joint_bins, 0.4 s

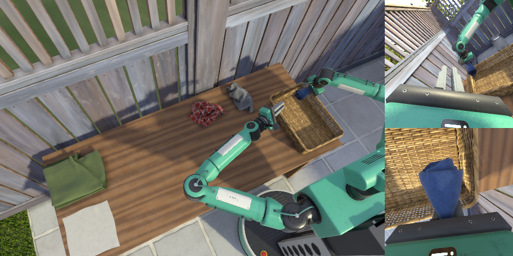R joints 85 58 -90 98 80 -78 -49, 635 -353 941, 18 1 -98, 98 0 18, 15. L joints 91 50 -90 124 -153 0 -173, 528 -4 1200, 29 -96 0, -52 -15 -84, 11. Torso joints 634. Base. Camera 119 675 2326, 39 -19 -90, -43 -90 1

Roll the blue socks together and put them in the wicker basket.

128 128 128 128 128 128 129 27 128 128 128 128 128 128 128 26 128 128 128 128
